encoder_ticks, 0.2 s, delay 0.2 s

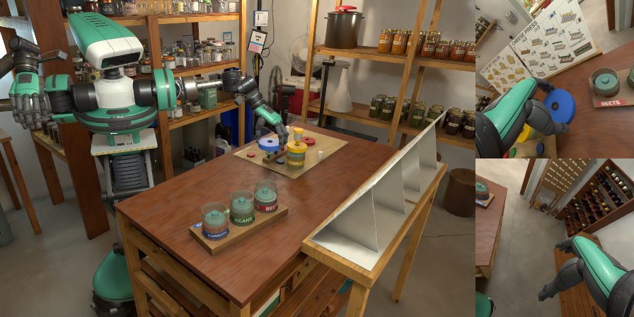R joints 99 64 -47 127 -93 109 -122, 375 -211 359, 0 0 -100, 100 0 0, 96, tips 15 -12 123, 21 106 124, 4 106 125, -13 107 122, -28 104 102. L joints 27 95 -12 105 65 -80 60, 458 526 216, 0 0 -100, -70 -71 0, 77, tips 16 -2 125, 24 -94 126, 6 -95 125, -10 -43 56, -22 -41 51. Torso joints 285. Base. Camera 1440 76 686, -85 28 -45, 31 95 0
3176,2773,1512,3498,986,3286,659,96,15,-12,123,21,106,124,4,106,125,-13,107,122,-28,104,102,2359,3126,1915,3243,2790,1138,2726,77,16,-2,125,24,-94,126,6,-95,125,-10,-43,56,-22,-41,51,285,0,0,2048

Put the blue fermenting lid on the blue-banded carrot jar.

3176,2774,1515,3499,987,3286,658,96,15,-12,123,21,106,124,4,106,125,-13,107,122,-28,104,102,2510,2874,1897,3232,2580,931,2699,62,19,-53,114,22,-67,125,6,-68,121,-10,-43,56,-21,-41,51,285,0,0,2048
